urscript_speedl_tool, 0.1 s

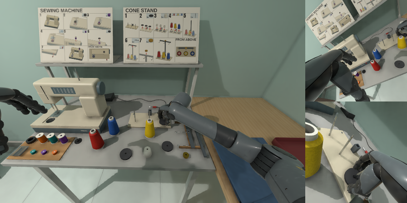R 70 500 537, 0 100 0, -47 0 88, 45, tips 18 16 123, 26 78 125, 6 77 124, -14 43 57. L -315 209 204, 4 100 6, 13 5 -99, 96, tips 17 13 122, 29 -106 123, 6 -107 125, -18 -107 121. Base. Head -3 34. Camera 528, 0 56 83, 100 0 0

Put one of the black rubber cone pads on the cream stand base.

speedl(in_tool([0.000, 0.000, 0.000, 0.00, 0.00, 0.00]), a=5) # right
rq_move(149) # right
set_thumb([0.000, -0.061, 0.006]) # right
set_index([0.000, 0.034, 0.000]) # right
set_middle([0.000, 0.035, 0.005]) # right
set_ring([0.000, 0.000, 0.000]) # right
speedl(in_tool([0.000, 0.000, 0.000, 0.00, 0.00, 0.00]), a=5) # left
rq_move(0) # left
set_thumb([0.000, 0.000, 0.000]) # left
set_index([0.000, 0.000, 0.000]) # left
set_middle([0.000, 0.000, 0.000]) # left
set_ring([0.000, 0.000, 0.000]) # left
set_base([0.000, 0.000, 0.00])
set_head([0.00, 0.00])
